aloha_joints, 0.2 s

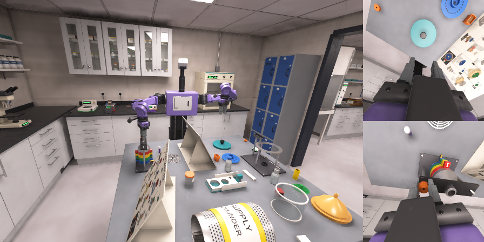R joints 87 44 103 61 -56 -121 -57, 626 -361 184, 0 0 -100, 91 42 0, 26. L joints 116 66 87 108 -22 -136 125, 449 300 312, -1 0 -100, 50 -87 0, 44. Torso joints 821. Base. Camera 1646 -267 646, -93 16 -32, 16 99 4
[2.020, 1.153, 1.522, 1.879, -0.387, -2.370, 2.176, 0.47, 1.510, 0.764, 1.799, 1.063, -0.975, -2.119, -0.988, 0.27, 0.821, 0.000, 0.000, 0.000]

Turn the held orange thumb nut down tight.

[2.019, 1.153, 1.521, 1.878, -0.387, -2.370, 2.176, 0.47, 1.520, 0.763, 1.783, 1.058, -0.970, -2.111, -0.917, 0.17, 0.821, 0.000, 0.000, 0.000]
